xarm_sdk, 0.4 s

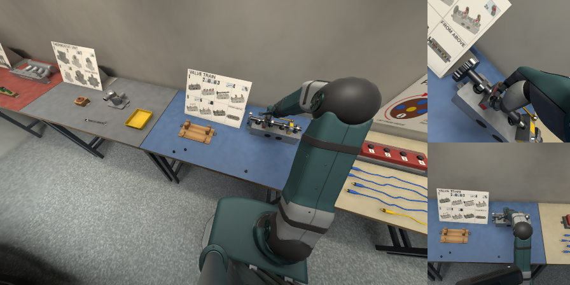R 645 35 135, 0 0 -100, 100 4 0, 1, tips 15 35 125, 16 58 125, 6 44 70. Base. Camera 8 191 780, 52 14 -84, 26 -97 0
arm.set_servo_cartesian([645.0, 34.9, 135.2, -179.9, 0.1, 92.1])
arm.set_gripper_position(10)
arm.move_thumb(14.9, 34.9, 124.7)
arm.move_index(16.5, 57.8, 125.3)
arm.move_middle(6.5, 44.2, 70.2)
base.move(0.0, 0.0, 0.0)

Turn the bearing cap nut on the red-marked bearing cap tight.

arm.set_servo_cartesian([644.8, 35.0, 135.2, -179.9, 0.0, 92.2])
arm.set_gripper_position(59)
arm.move_thumb(8.8, 32.1, 124.8)
arm.move_index(22.1, 61.3, 125.2)
arm.move_middle(6.5, 44.1, 69.3)
base.move(0.1, 0.0, 0.0)
